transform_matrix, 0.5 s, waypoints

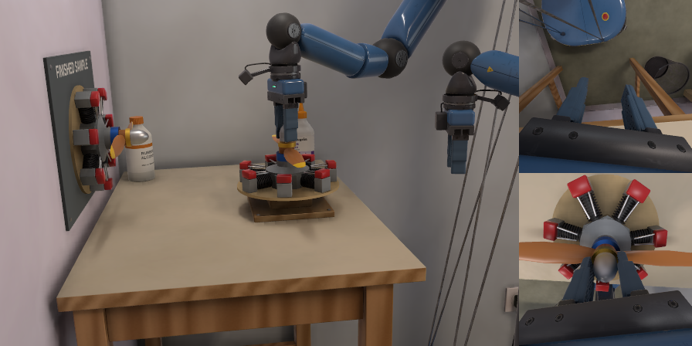R 573 32 171, 0 0 -100, 24 -97 0, 35. L 220 130 101, 0 0 -100, 30 95 0, 49. Base. Camera 765 1231 396, -10 -96 -25, -99 12 -4
right matrix: 0.970 0.244 0.000 0.573 0.244 -0.970 0.000 0.032 -0.001 0.000 -1.000 0.171; gripper: 0.035
left matrix: -0.954 0.300 -0.002 0.220 0.300 0.954 -0.001 0.130 0.001 -0.001 -1.000 0.101; gripper: 0.049
base: 0.000 0.000 0.000

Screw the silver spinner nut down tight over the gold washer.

right matrix: 1.000 0.029 -0.001 0.573 0.029 -1.000 0.000 0.032 -0.001 0.000 -1.000 0.171; gripper: 0.024
